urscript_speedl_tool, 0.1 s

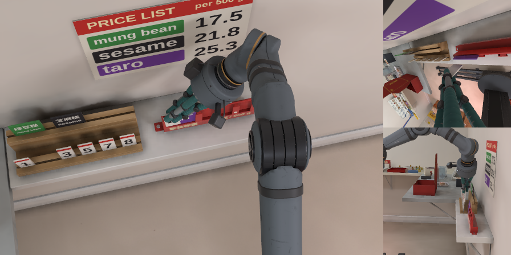R -38 1141 448, -59 80 -13, 57 52 64, 8. Base. Camera 1300, 1 94 34, 100 -1 0

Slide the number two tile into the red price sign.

speedl(in_tool([-0.043, 0.122, -0.092, -0.09, -0.08, 0.03]), a=5)
rq_move(254)
set_base([0.000, 0.000, 0.00])
